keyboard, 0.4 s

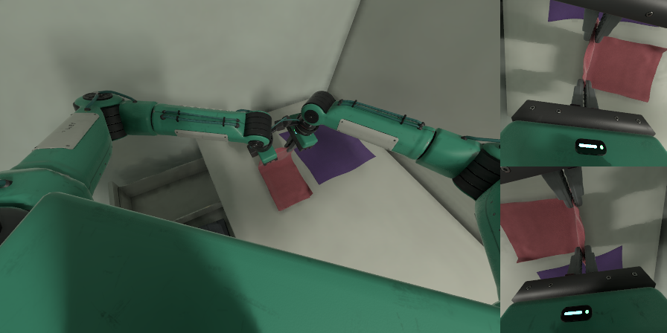R 139 584 456, -21 97 13, -40 -20 90, 8. L 55 585 419, 18 94 28, 40 19 -90, 3. Base. Head 14 57. Camera 1481, 0 84 54, 100 0 0

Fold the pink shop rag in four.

R> d19 r3 s42 i9 j4 x6 L> d17 r4 s42 i9 j4 x3
